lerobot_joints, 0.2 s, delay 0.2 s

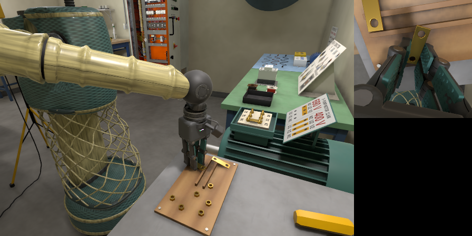R joints 106 46 62 96 99 73 72, 791 -273 28, 0 0 -100, -44 -90 0, 17. Torso joints 580. Base. Camera 978 -737 420, -41 79 -44, 89 45 -3
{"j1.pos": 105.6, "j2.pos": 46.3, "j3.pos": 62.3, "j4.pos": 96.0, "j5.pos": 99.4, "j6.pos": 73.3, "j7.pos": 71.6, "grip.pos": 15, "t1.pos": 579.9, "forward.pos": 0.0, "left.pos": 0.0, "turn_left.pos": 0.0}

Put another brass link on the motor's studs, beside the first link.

{"j1.pos": 106.7, "j2.pos": 40.8, "j3.pos": 65.5, "j4.pos": 92.0, "j5.pos": 103.7, "j6.pos": 77.2, "j7.pos": 68.9, "grip.pos": 7, "t1.pos": 579.9, "forward.pos": 0.0, "left.pos": 0.0, "turn_left.pos": 0.0}
